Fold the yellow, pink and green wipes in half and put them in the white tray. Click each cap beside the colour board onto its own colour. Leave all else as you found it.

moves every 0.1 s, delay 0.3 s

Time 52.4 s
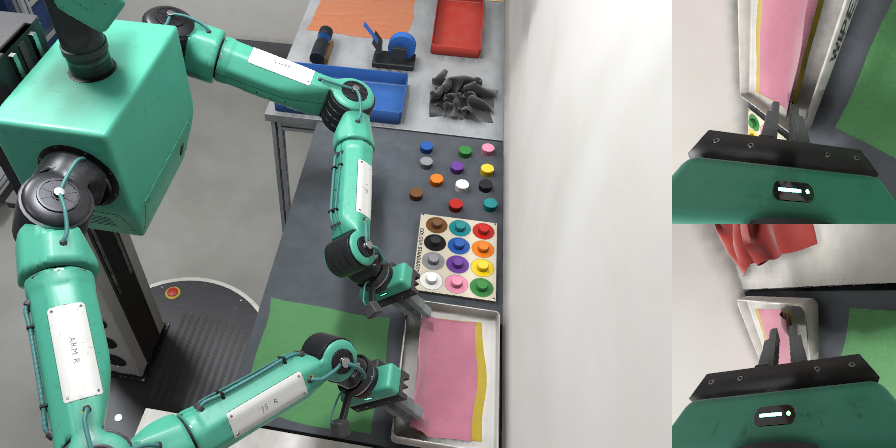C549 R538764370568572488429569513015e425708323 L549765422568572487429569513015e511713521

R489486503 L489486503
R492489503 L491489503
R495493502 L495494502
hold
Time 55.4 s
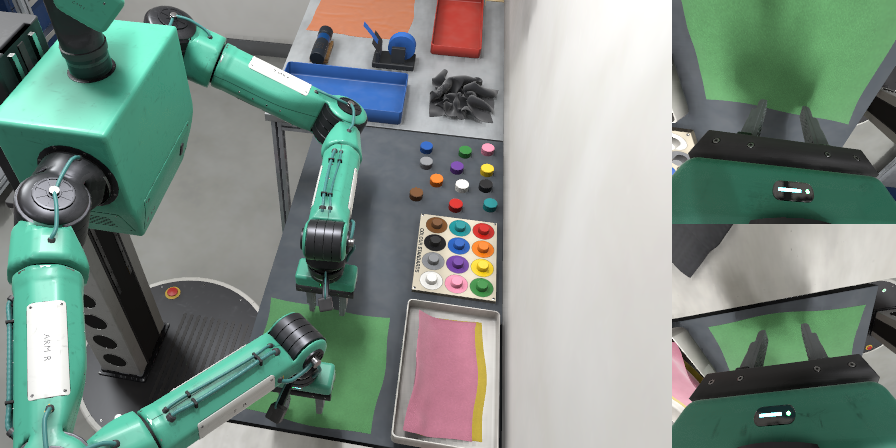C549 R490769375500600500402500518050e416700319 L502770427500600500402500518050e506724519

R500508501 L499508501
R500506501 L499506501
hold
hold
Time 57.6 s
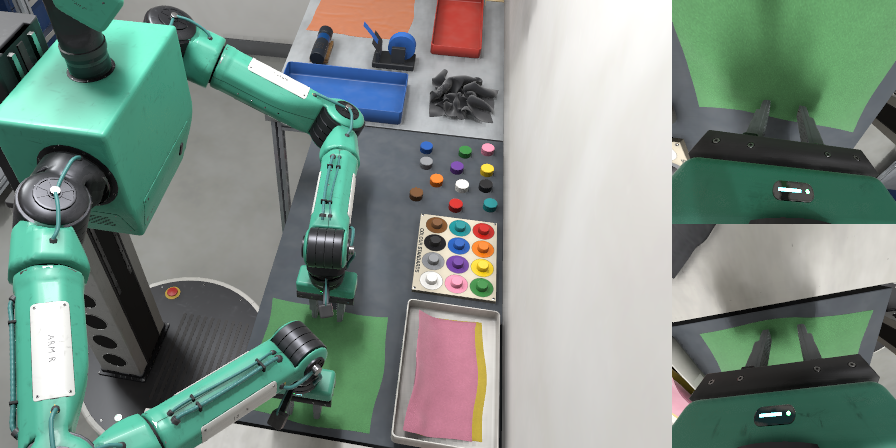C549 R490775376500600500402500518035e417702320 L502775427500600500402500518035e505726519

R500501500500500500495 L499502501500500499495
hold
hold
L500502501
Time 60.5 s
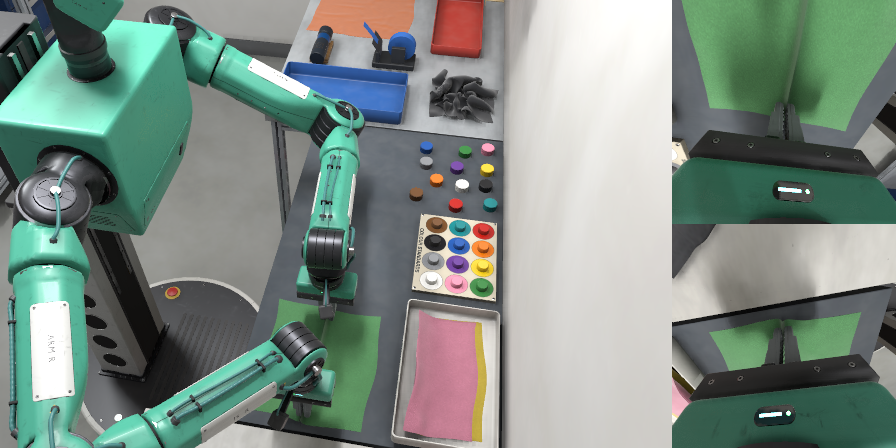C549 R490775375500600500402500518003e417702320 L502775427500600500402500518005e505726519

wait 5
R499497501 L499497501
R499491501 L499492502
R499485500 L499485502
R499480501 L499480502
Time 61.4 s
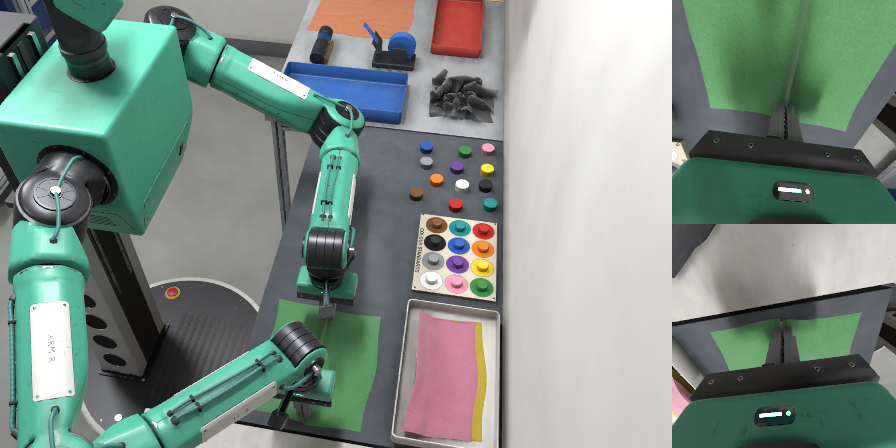C549 R490775376500600500402500518002e417702320 L502775427500600500402500518002e505726519

R499476501 L499477501
R499475501 L499475501
R500473501 L499473501
R500471501 L499472501e506483497
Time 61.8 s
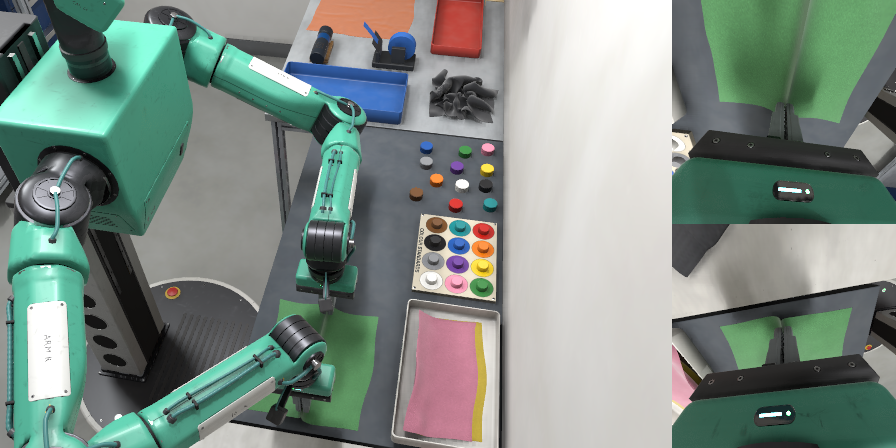C549 R490767375500600500402500518002e416700319 L502768427500600500402500518002e507723519

R499470501 L500471502e510472498
R499470501 L500470502e510469499
R499470501 L499470502e509469499
R499470501 L499471501e508468499
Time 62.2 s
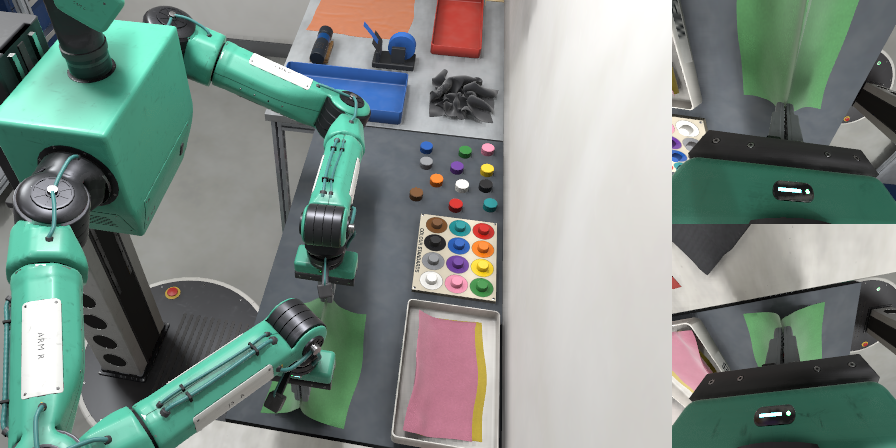C549 R490757375500600500402500517002e416698319 L502758427500600500402500518002e508719518

R499472501 L499473501e505476497
R500474501 L499474501e503481497
R500477501 L499477502e503479497
R499479501 L499479502e504474501
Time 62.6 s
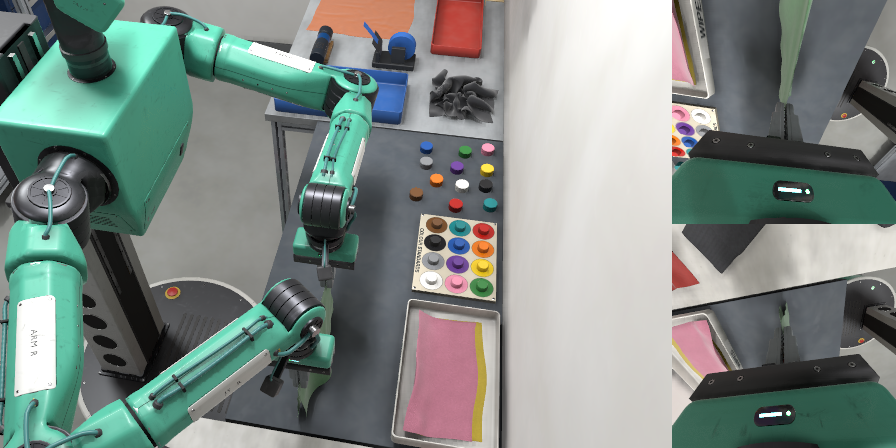C549 R490745375500600500402500518002e416694318 L502746427500600500402500518002e512705518

R499483501 L499483502e502480498
R499487501 L500487501
R502492500499500499500 L502493501500500499500
R506496500 L506497501500500498500
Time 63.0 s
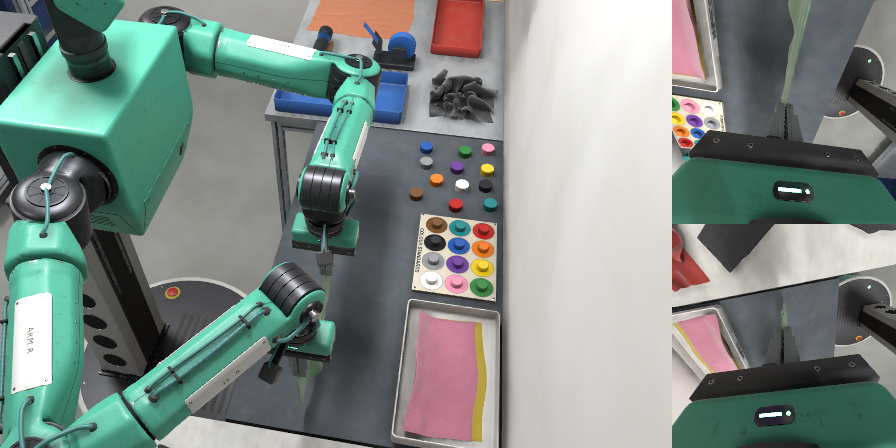C549 R490735375500600500402500517002e417690318 L502736427500600500402500518002e514694518

R510498500500500498500 L510499500500500498500
R514499499500500497500 L514499499500500497500
R518499498499500496500 L517498499499500496500
R521499498499500496500 L520498499499500496500
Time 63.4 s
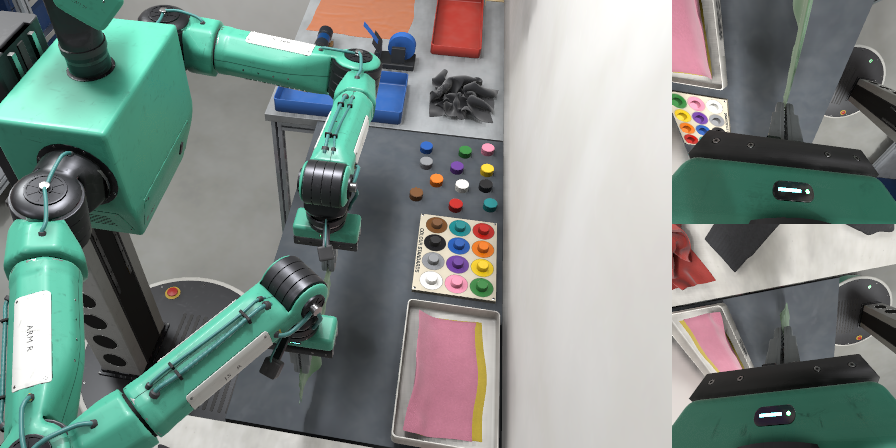C549 R492733375501600500402501517002e418690318 L504734427501600500402501518002e514692518

R524498498499500495500 L524499498499500496500
R527499498499500495500 L527499497499500495500
R529499497498500494500 L529499497499500494500
R531499496498500494500 L530498497499500494500
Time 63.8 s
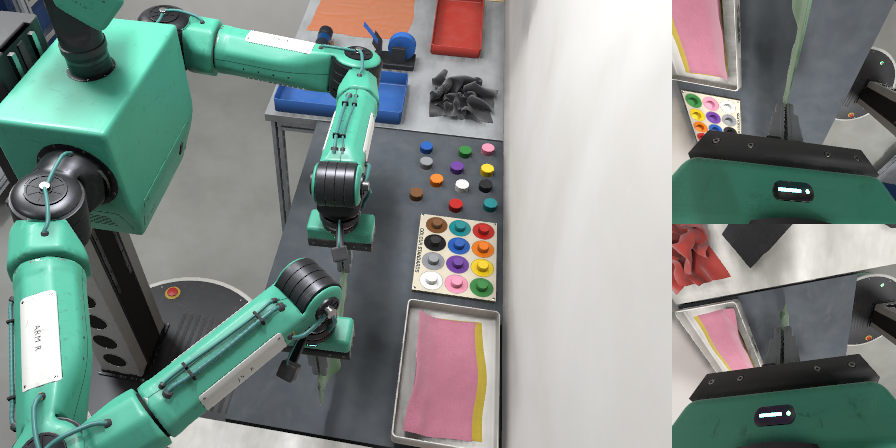C549 R500733374506600500402506517002e421691319 L511734426506600499402506518002e514691518

R533499496499501493500e516500506 L532498497499500493500
R535499497499500493500 L534498497498500493500e500494498
R535499496498500493500 L535499497498500493500e500492496
R536499496498500493500 L535499497498500493500
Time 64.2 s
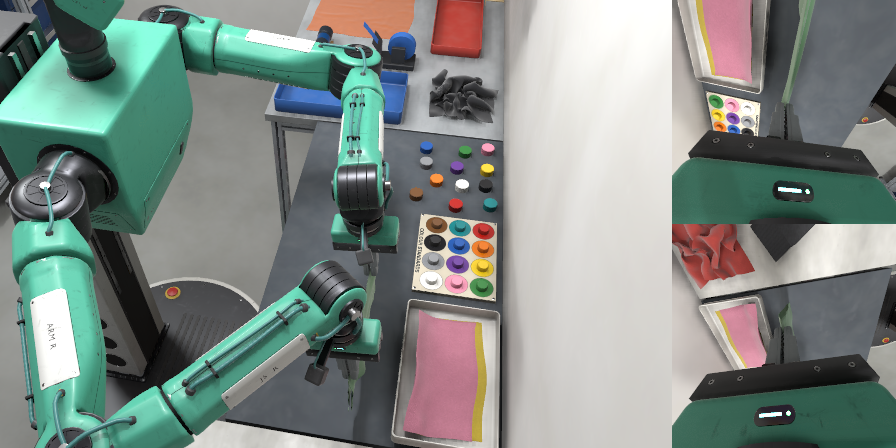C549 R515733372515599498403515518002e429692322 L526734424514599498403515518002e514689517

R535500496499500493500 L535500496499500493500
R536499496499500493500 L536499496499500493500e498503492
R536500496498500492500e518503510 L535500496498500493500e498506492
R535500497498500493500 L534500497498500493500
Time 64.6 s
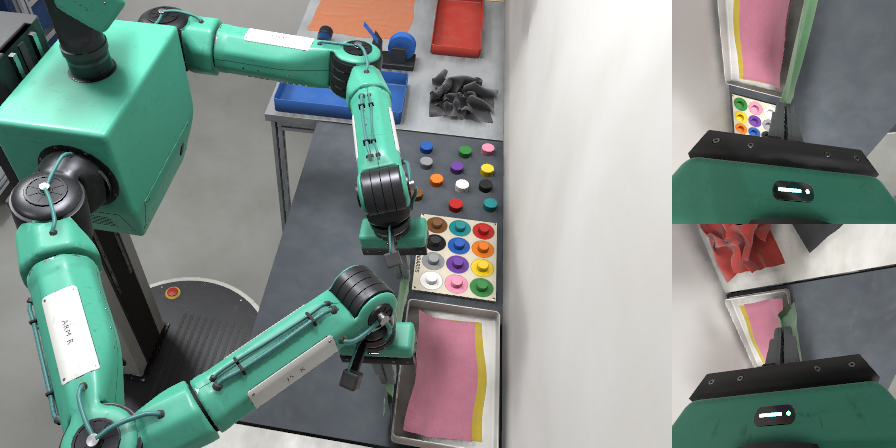C549 R528733370522597496404523517002e435692325 L539734422523597496404523517002e514687516

R533499497499500493500 L533499497498500493500
R531501497499500493500 L531501497499500493500
R530501496499500493500 L529501496499500494500
R529501497499500494500 L527500497499500494500
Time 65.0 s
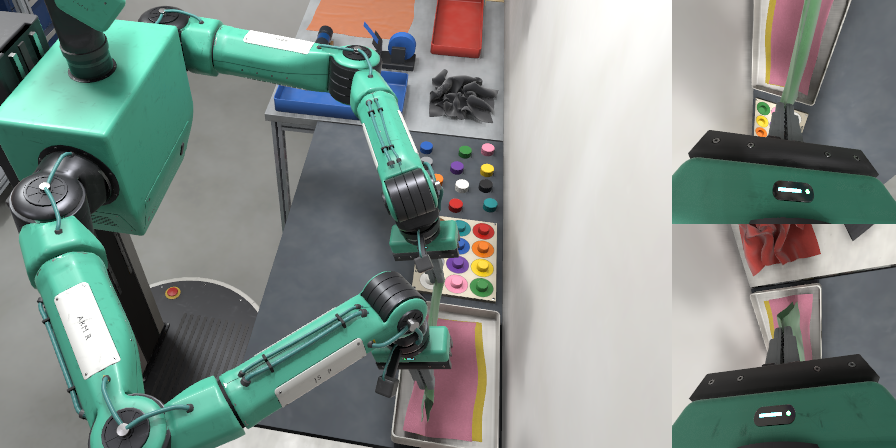C549 R543734368531595494407532516002e442693328 L554734420531595494407532517002e513688513

R525500498499501495500 L524500498499500495500
R522500499499500495500 L522500499499500495500
R519500499499500496500 L519500498499500496500
R515500498499500497500 L515500498499500496500
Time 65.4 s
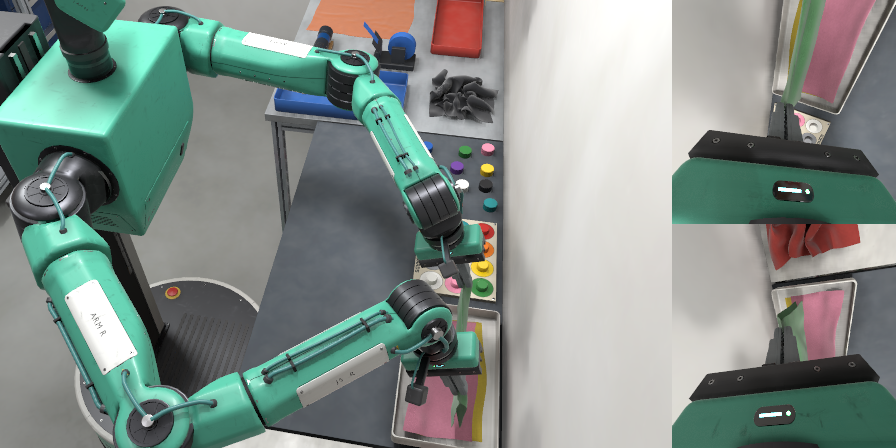C549 R556735366539592494410540516002e448695332 L567735418539592493410539516002e512688509

R511499499499500497500 L511500499
R508499500 L507500501499500498500
L503499501
hold
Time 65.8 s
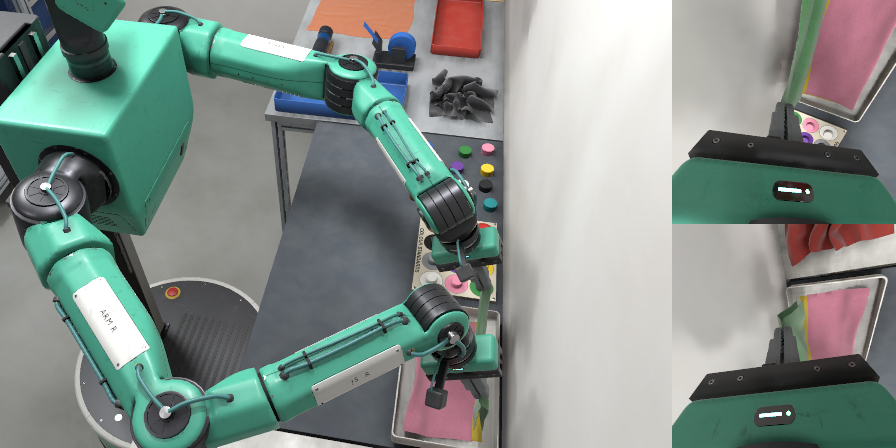C549 R564735365543590492412544516002e452696336 L575736417544590493412544516002e511688506

hold
hold
hold
hold
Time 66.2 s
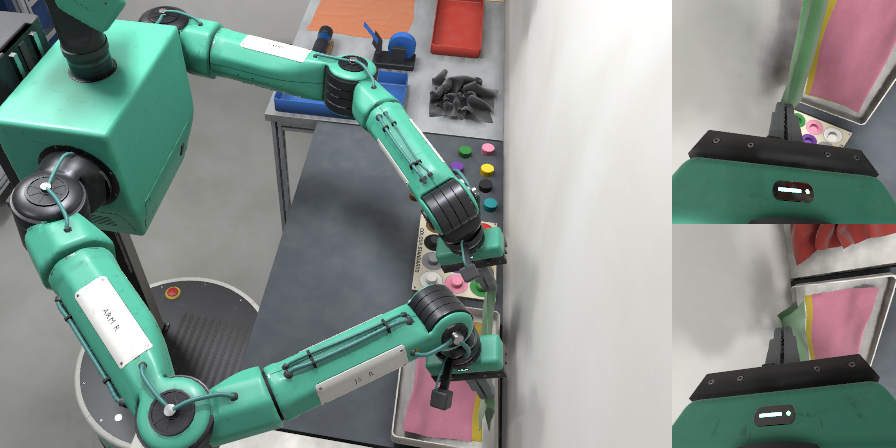C549 R566735365544589492412545516002e453696336 L576736417545589492412545516002e511688506

hold
hold
hold
hold
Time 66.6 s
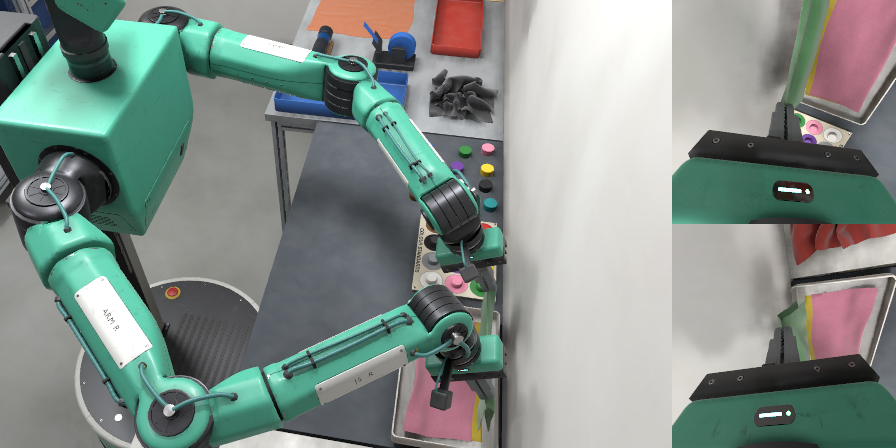C549 R566735365544589492412545516002e453696336 L576736417544589492412545516002e511688505

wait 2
R500501501500500498500 L500500501500500499500
R501503501 L501503501500500498500
R502507501499500497500e501502501 L501507500499500497500
R503509501 L502510500499500497500
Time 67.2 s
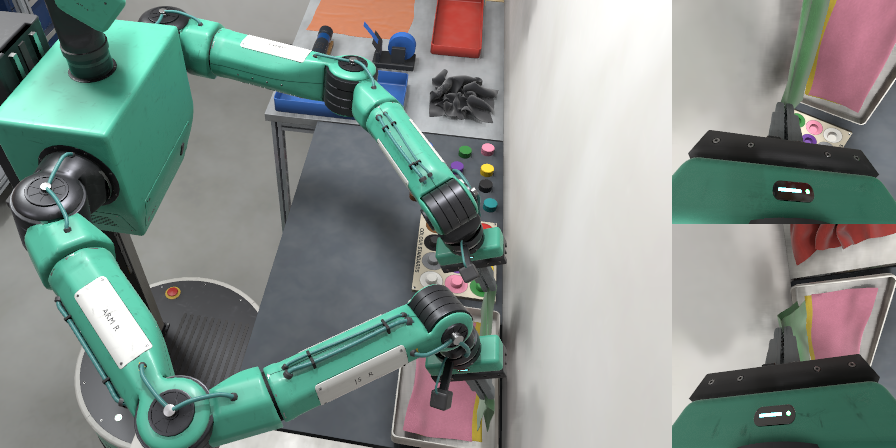C549 R566735365544589492412545516002e453696336 L576736417544589492412545516002e511688505

R504511500499500497500 L503512501499500497500
R503513500 L504512501
R502512500500500497500 L503512501499500497500e499506497
R501511501500500497500 L501511501e499504497
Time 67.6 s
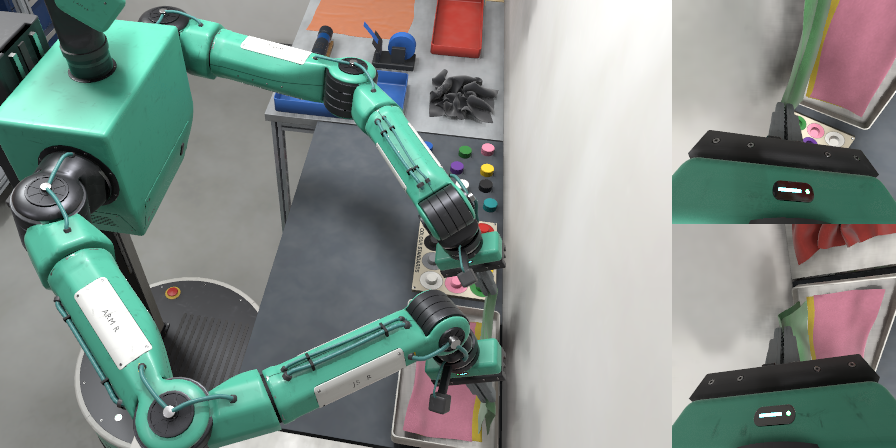C549 R567738365547588492414548516002e453697336 L577739417547588492414548515002e511690506

R498509502499500497500 L498509501500501497500
R496507502 L495508502
R493506502500500498500 L492507503499500498500
R490506503500500498500 L490506503
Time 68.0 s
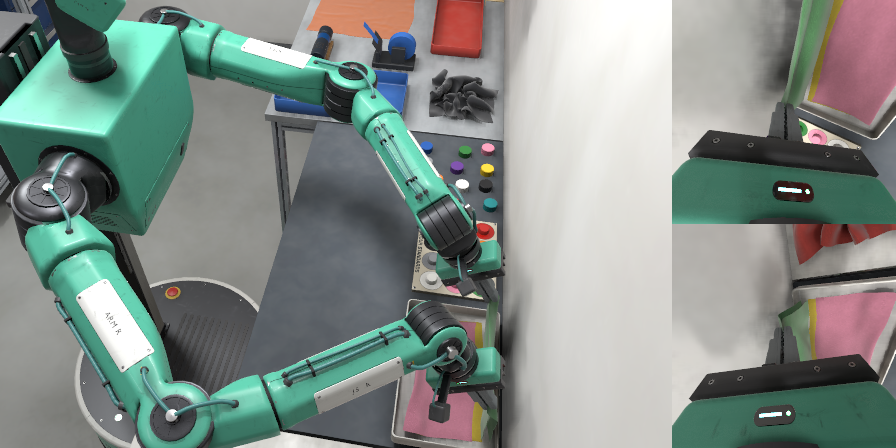C549 R568744364550586491415551515002e452700336 L579744416550586491415551515002e511692506

R488506503 L489506504500500498500
R488506503499500499500 L488507503500500498500
R489508503499500498500 L488508503499500498500
R489509503500500497500 L489509503499500498500
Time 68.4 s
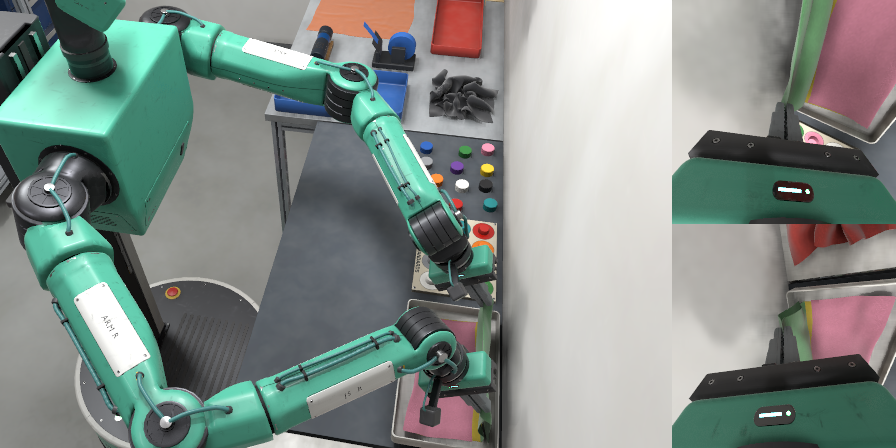C549 R565748365553584491417554515002e449702334 L576748417553584490417554515002e512695509

R488509503500500497500 L489510504500500497500
R487510503499500497500 L488510503500500497500
R487511503499500497500 L486511504499500497500
R487512503499500497500 L486512504499500497500
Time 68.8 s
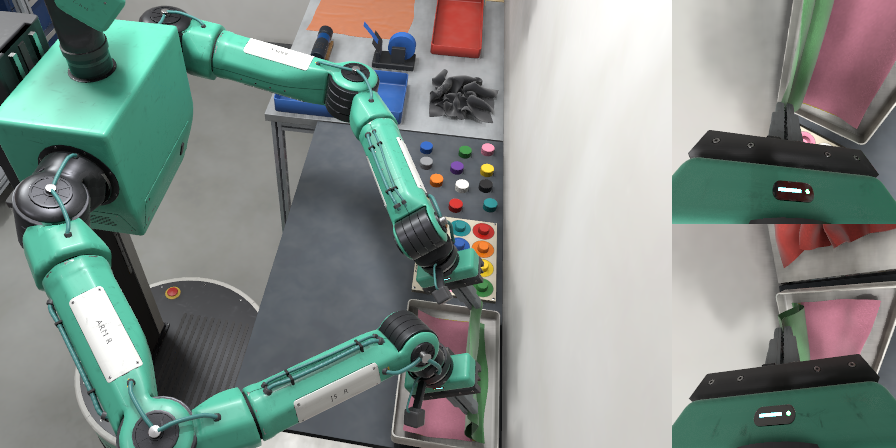C549 R561751366555583490418556515002e445703332 L572752418555583490418556515002e512697511

R486512504500500497500 L486513504500500497500
R486512504500500497500 L486513503500500497500
R486512503499500497500 L486512503499500497500
R486512503499500497500 L486512504499500497500e500505502
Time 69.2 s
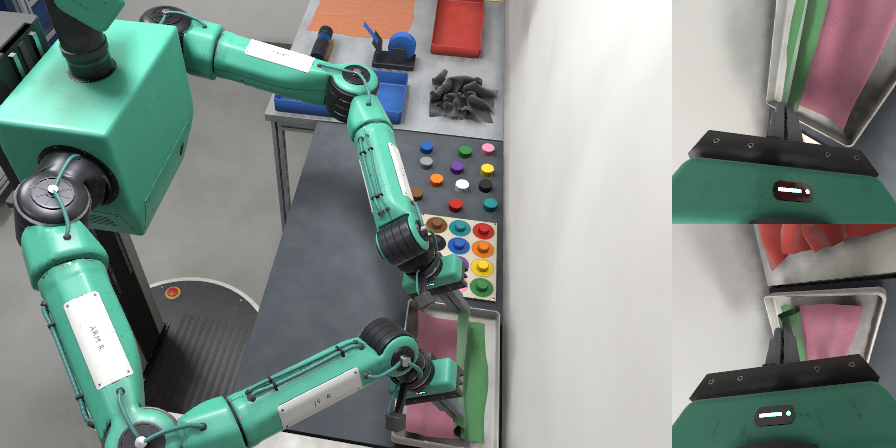C549 R555757367559580489421560514002e439707329 L566757419559580489421560515002e512701515

R487512503499500497500 L487511504499500497500e500504502
R488510503499500497500 L488510503e499507501
R489509503500500497500 L489510503500500498500
R490508503500500497500 L490509503500500497500
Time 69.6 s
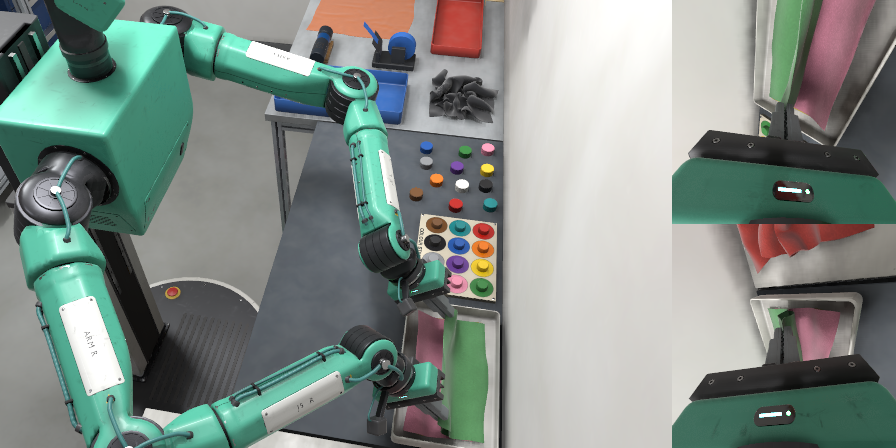C549 R550762368562578489423563514002e435709328 L561762420562578489424563514002e512703516

R491507502499500497500 L492507502499500496500
R493505502499499497500 L493505502499500497500
R495503502499500497500 L495503502499500497500
R497502502499500497500 L497502502500500497500
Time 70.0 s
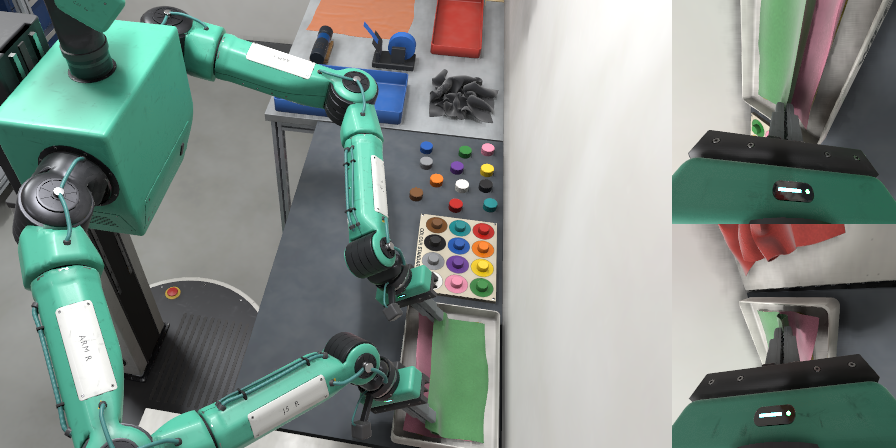C549 R546767369565575488426566514002e431711327 L556767421565575488426566514002e512705517

R498500501e500499500
hold
hold
hold
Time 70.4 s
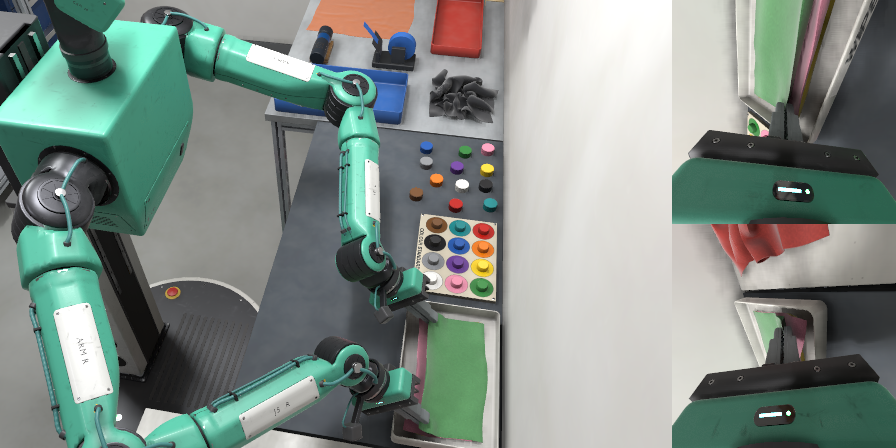C549 R544769369568572488429569513002e429713326 L554769421568572488429569513002e512707518

hold
R500498501500500500510 L499498501499500500510
R500498501500500500508 L499498501499500500508
hold
R499499501
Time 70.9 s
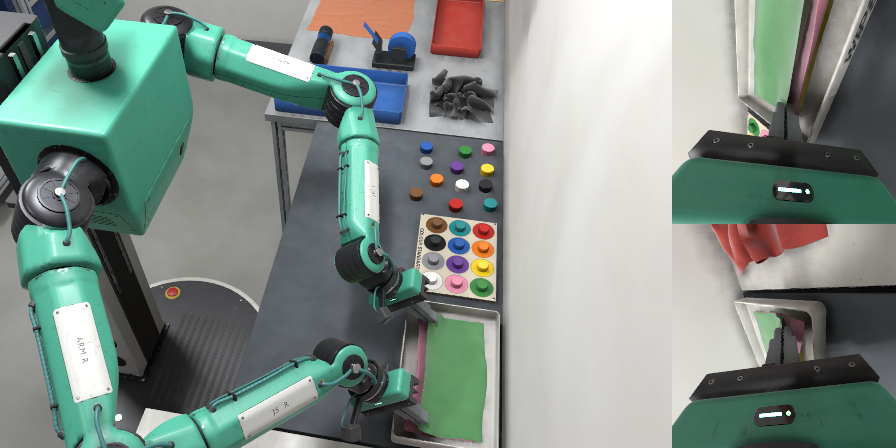C549 R544769369568572488429569513002e429712326 L554769421568572488429569513002e512707518

R499499501500500500510 L499499501500500499510
hold
L499499501500500500500
hold
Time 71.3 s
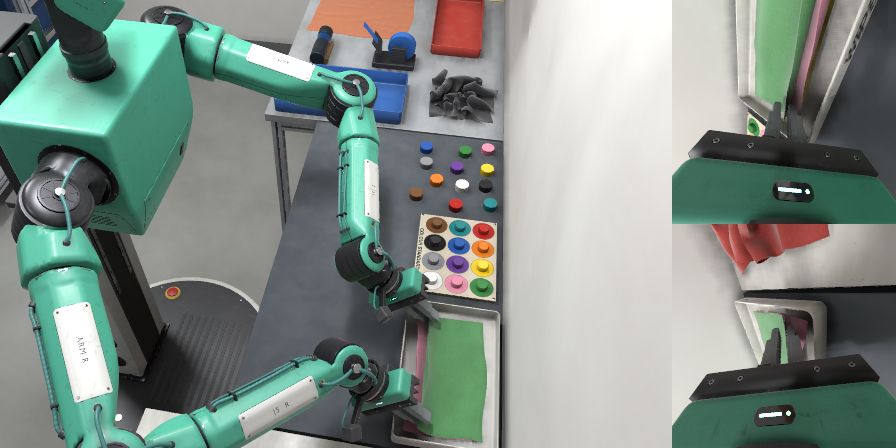C549 R544769369568572488429569513010e429712326 L554769421568572487429569513011e512707518

hold
hold
R497496501 L498497501
R494493502 L495493502
R491489502 L491489503
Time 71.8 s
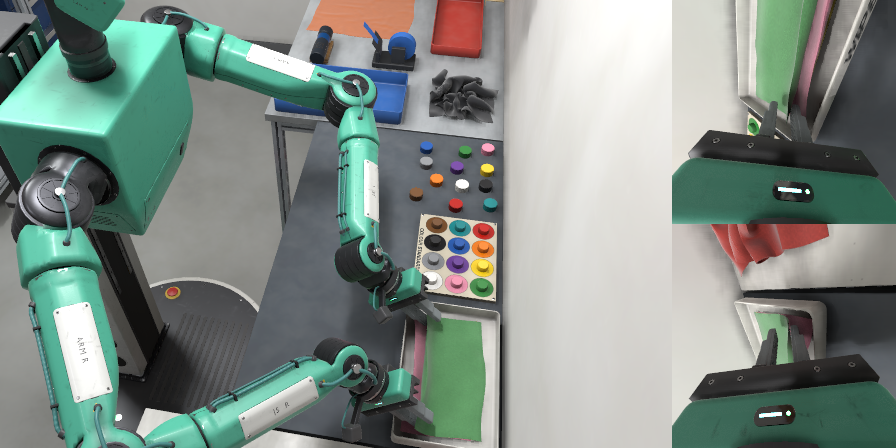C549 R544769369568572488429569513020e429712326 L554769421568572487429569513020e512707518

R489485503 L488486503
R487483504 L487484503
R487484503 L487484504
R488486503 L488485504
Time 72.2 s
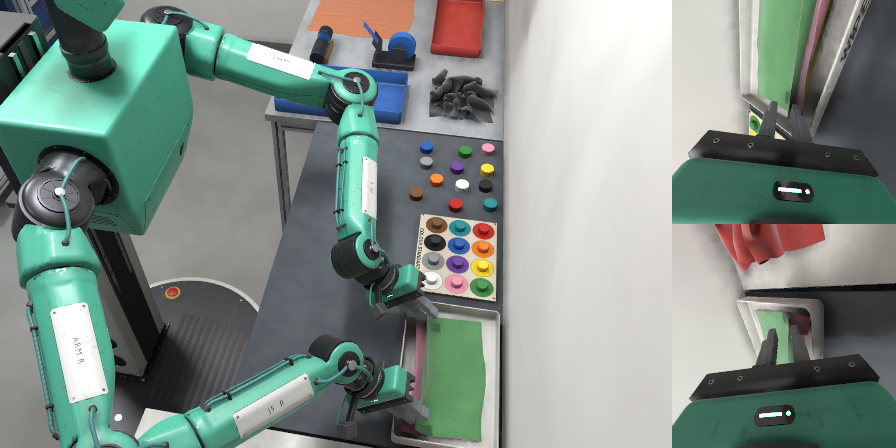C549 R542766369568572488429569513020e427711325 L552766421568572487429569513020e512706519

R490488503 L490488503
R493491502 L493491502
R496495501
hold
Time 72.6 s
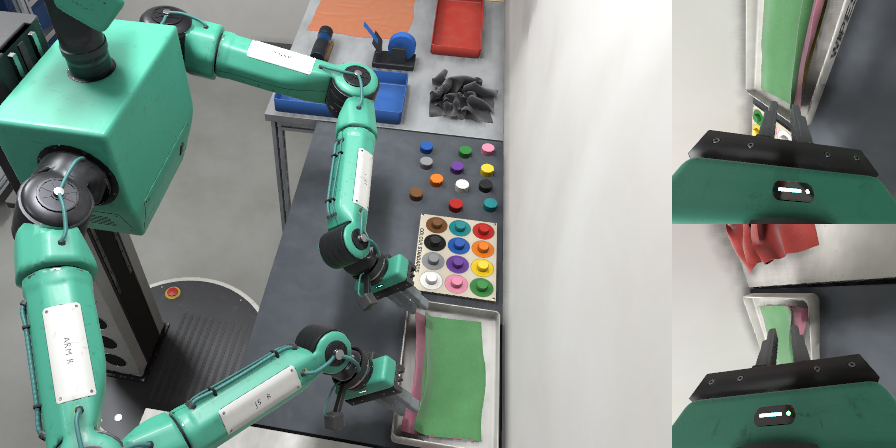C549 R537760370568572488429569513020e424708323 L547760422568572487429570513020e513704520

L499499501
hold
R498498501 L500498504499499500503
R496497502 L502496510498496501500
R492495502500500502500 L503495516497494502500e502498510
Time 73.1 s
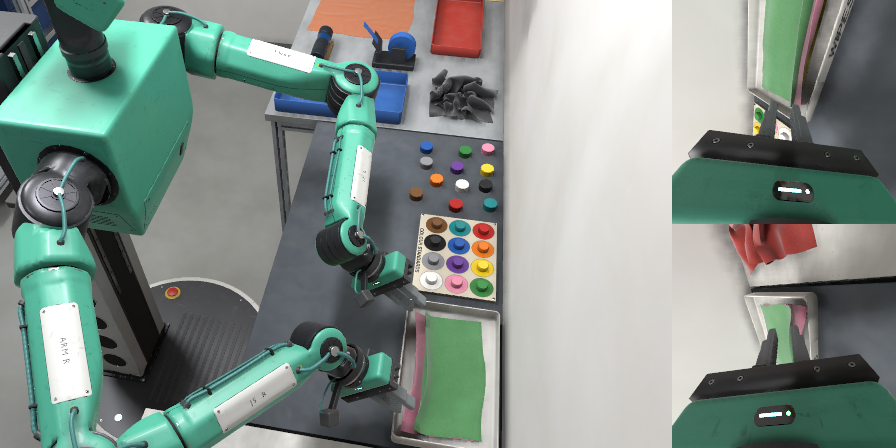C549 R535758370568572488429569513020e423707322 L546759423568572487429569513020e513703521

R489493502500500503500 L505494520496493503500
R485491501501500504500 L506494522495492503500
R482490502501500504500 L506494524495491503500
R479489502501500505500 L507494526494489503504
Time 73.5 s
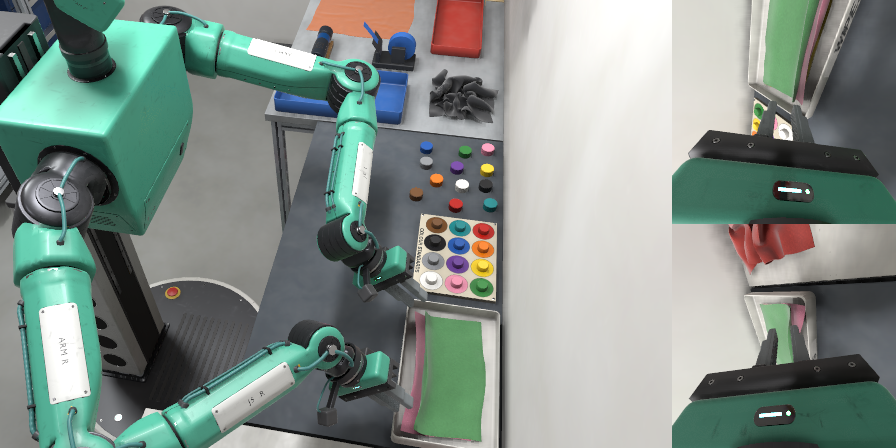C549 R533757371567573488428568513020e421706322 L547757427568573489427568507023e514702525

R478488502501500506500 L507494528494489504500
R477487502501500506500 L508495529493488504500
R475487502501500506500 L509495530493488504500e500500523
R474487503501500506500 L509496531493487504503
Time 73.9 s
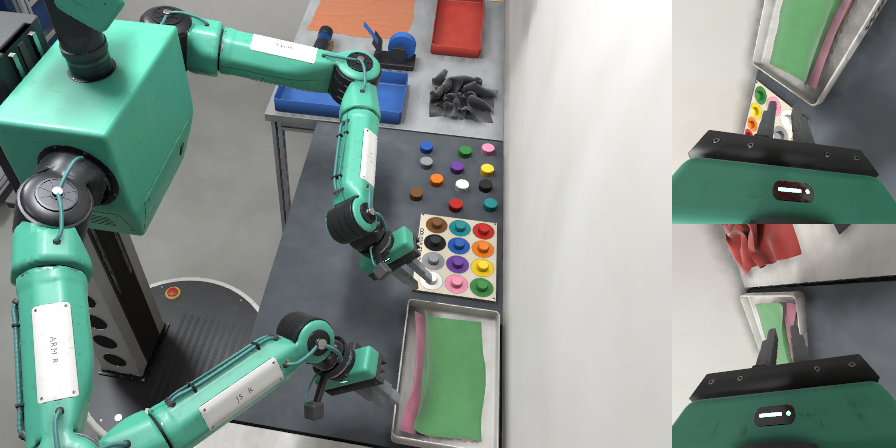C549 R527754371563577489424564514020e418703320 L550755435566575492425565493027e514703532

R474487503501500507500 L510496532492486505500
R475487503501500507500 L510498532492486505500
R476487502501500506500 L510499533492486505500
R477488502501500506500 L510499533492486505503
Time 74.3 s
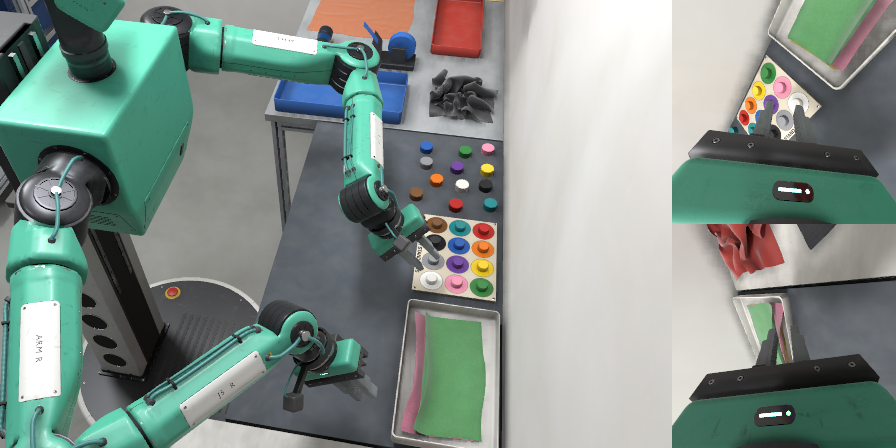C549 R517749372556582490419557515020e413699318 L554754448562578496424559473030e514704542

R478488502501500506500 L511500533491485505500
R481489502500500505500e493491497 L511502532491485505500
R484491502500500504500 L511503532492485505500
R487493501501500503500 L511504531492485505503e494503520
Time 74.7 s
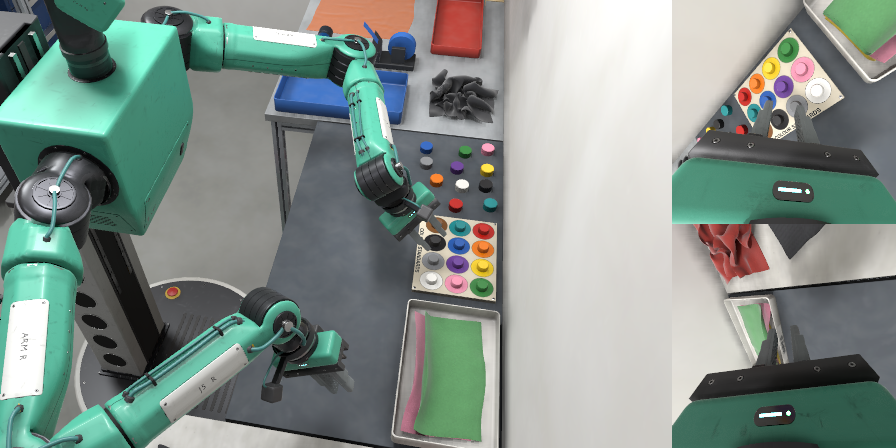C549 R507744372548587492414549515020e408696317 L558753461556583498427549451033e513707553

R490495501501500503500 L511505530492486505500
R494496501 L510506529492486505500
R497498502 L510508529492486505500
L510508527492486505504
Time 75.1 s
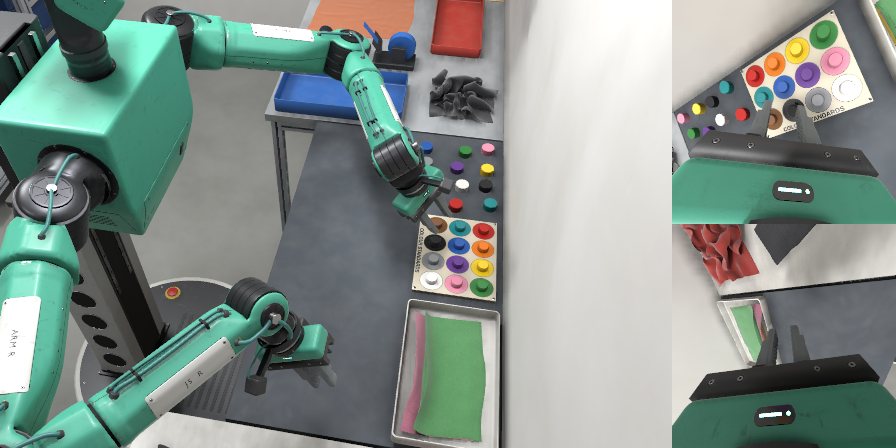C549 R500741373543590493411544516020e405693316 L563755474550586500437536431036e510709563

R499499501 L510508525492487504500
L509509523493488504500
L509509522493488504500
L509509521493489504503
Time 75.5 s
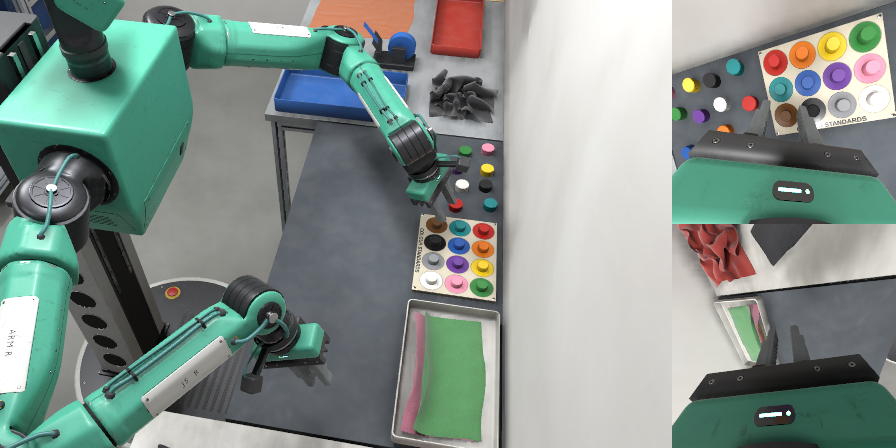C549 R498740373542591493411542516020e405692316 L568758486544590499451523416040e507712571

L508509520494489504500e495503509
L507508517495490503500
L507508515495491503500
L506508514495492503503
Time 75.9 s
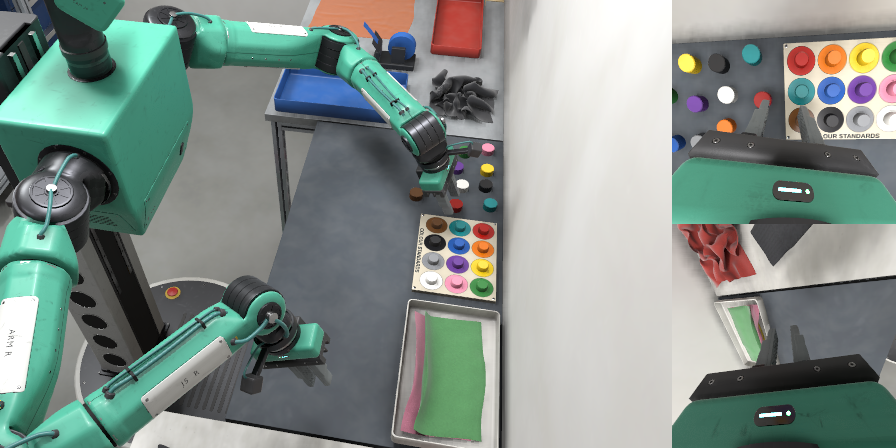C549 R498740373542591493411542516020e404692316 L572762495538592497466511407043e504715576

L505507512496494502500
L503504508497496501500
hold
L499500501500499500500
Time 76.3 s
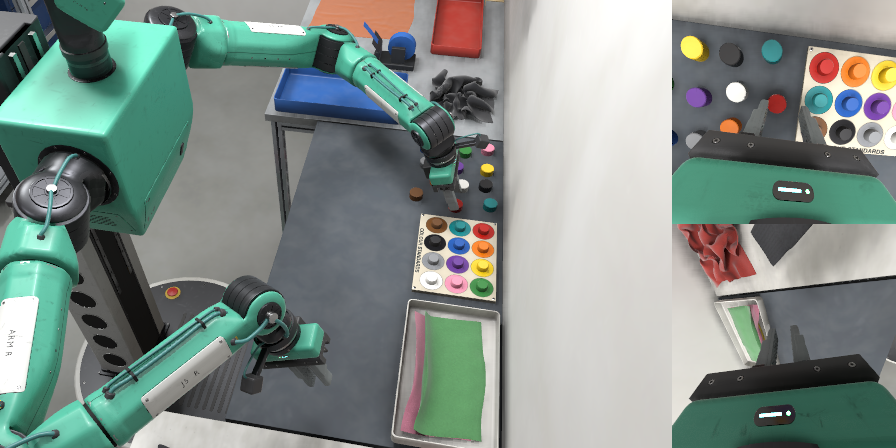C549 R498740373542591493411542516020e404692316 L576767502534594495479502402046e501716580

hold
hold
hold
hold
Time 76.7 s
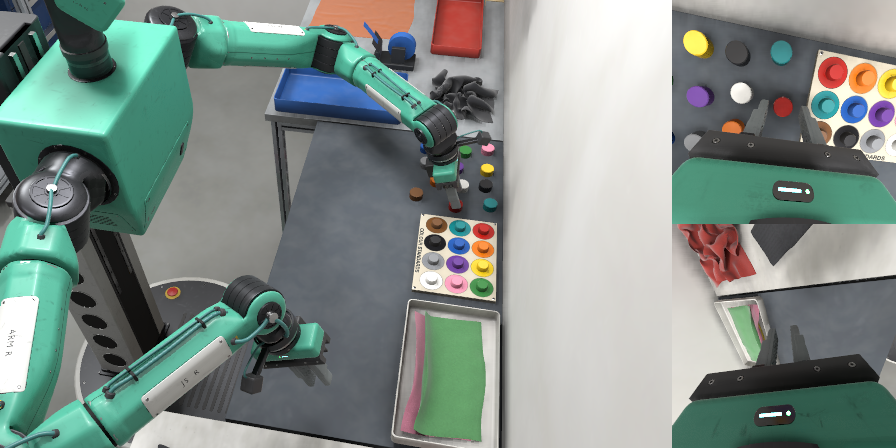C549 R498740373542591493411542516020e404692316 L576768504534594494482500402046e501717580

hold
L499499500
hold
L499499500
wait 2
L500501501
L500504501
L500507500
L500508500
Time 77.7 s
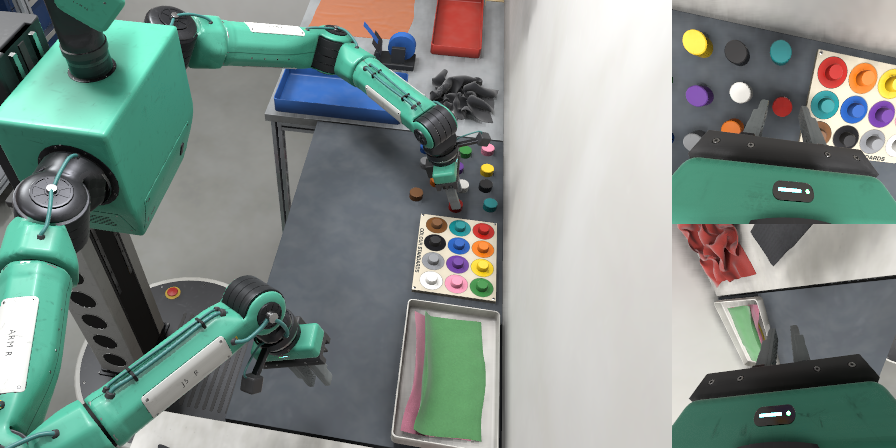C549 R498740373542591493411542516020e404692316 L576768503534594494482500402046e501717580

L500509501
L501509501
L501507501
L500505501
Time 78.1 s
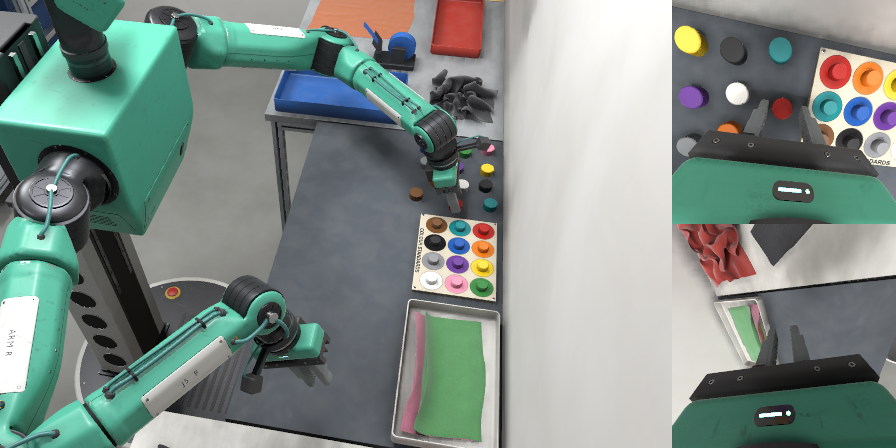C549 R498740373542591493411542516020e404692316 L577771503533594494482500402046e501718579

hold
hold
L499499500500500500493
hold
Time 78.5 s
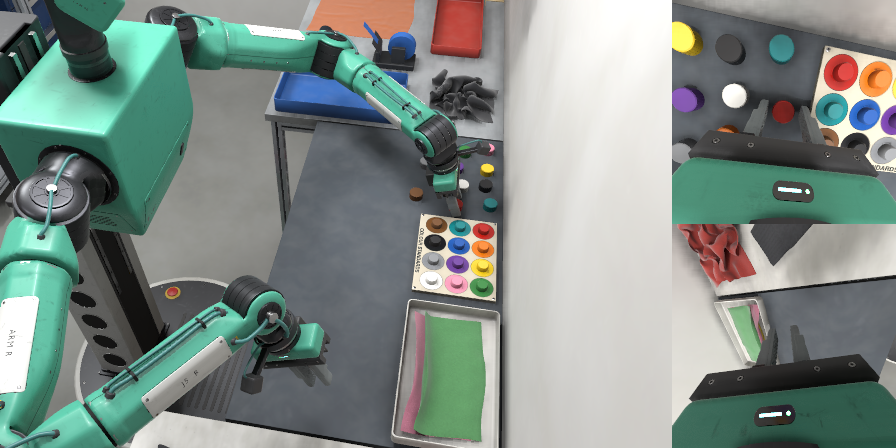C549 R498740373542591493411542516020e404692316 L577774503534594494482500402046e501719579

L499499501500500500493
hold
L499499501499500500493
hold
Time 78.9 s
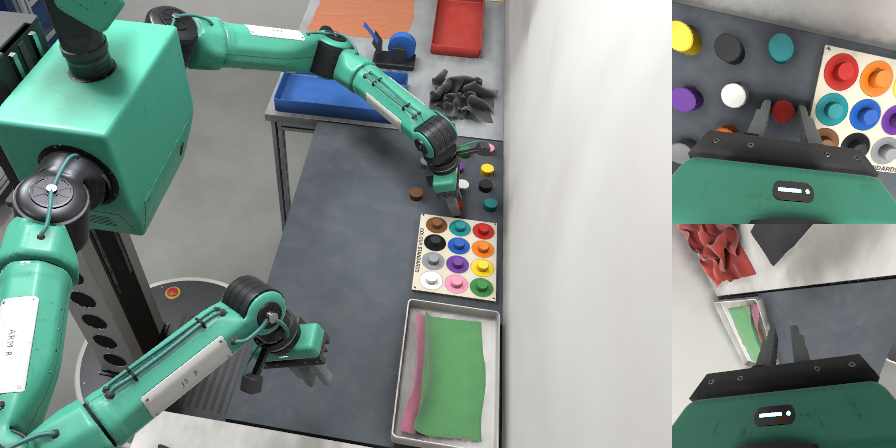C549 R498740373542591493411542516020e404692316 L577774503534594494482501402032e501720579

hold
hold
hold
hold
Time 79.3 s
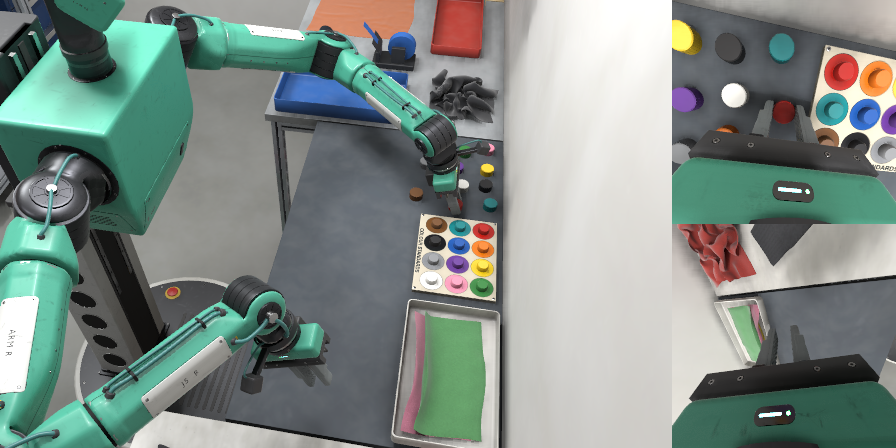C549 R498740373542591493411542516020e404692316 L577774503533594494482500402031e500720579

L499498500
L499496500
L499493500
L500491501
L500489501
L500488499
L502486496
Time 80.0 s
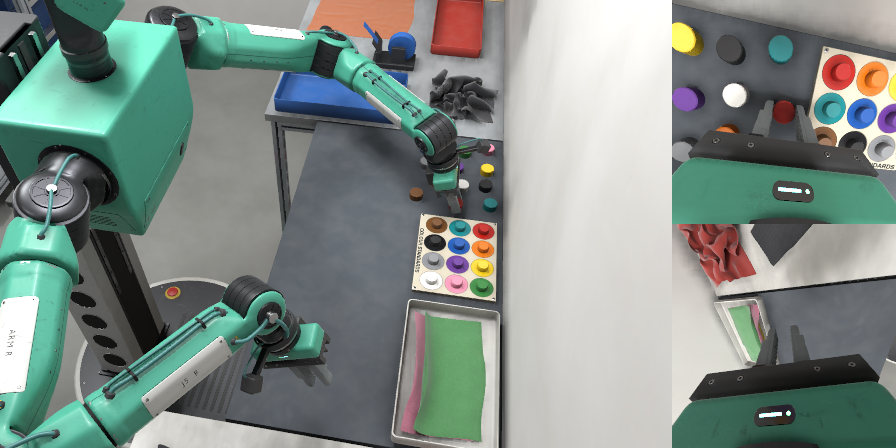C549 R498740373542591493411542516020e404692316 L577773503533594494482500402031e501719579

L504485493
L507485490e509491487
L509487486
L511489482
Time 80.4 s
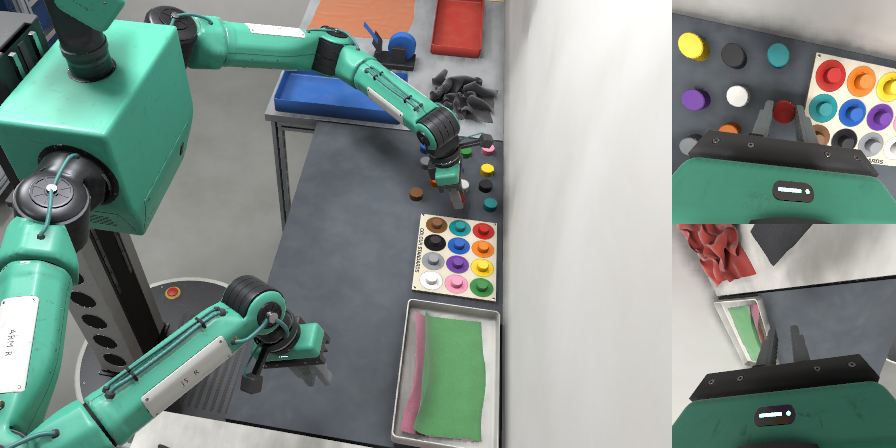C549 R498740373542591493411542516020e404692316 L578767502533594494482500402031e502717578

L512493479
L514496478501500499500
L514499478
L512503480
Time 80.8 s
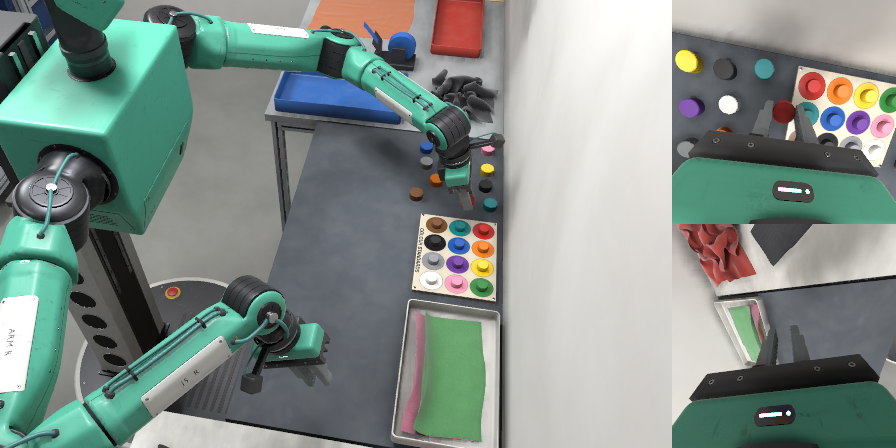C549 R498740373542591493411542516020e404692316 L582763495533594494482499402031e505715572

L511505484
L508507488
L505508492
L503508496
